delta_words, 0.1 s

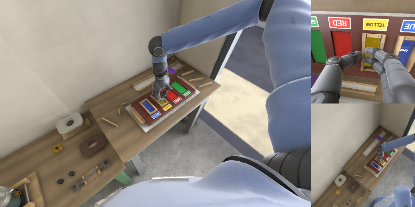R 41 677 564, 8 99 7, -77 11 -62, 5, tips 0 -14 176, 15 13 178, -15 14 178. Base. Head -13 53. Camera 744, 0 80 60, 100 0 0

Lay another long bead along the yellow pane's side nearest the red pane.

R right 0 close 1t500499500i500501500m500501500 B500500500 E500499
